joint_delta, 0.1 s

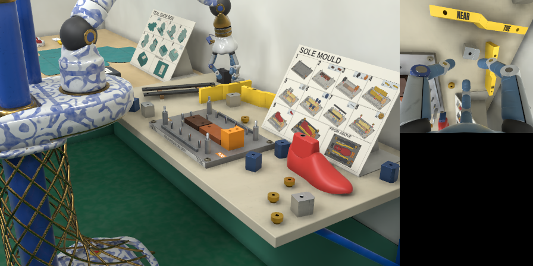R joints -22 44 -39 97 39 45 -8, 585 -47 947, 14 -1 -99, 89 -43 13, 48, tips 0 -32 146, 28 16 146, -28 16 147. Torso joints 590. Base. Camera -428 -1516 1487, 47 79 -40, 85 -52 -1

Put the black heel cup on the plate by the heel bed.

R492507550458455487387501t500500500i499500500m500500500 B500500500
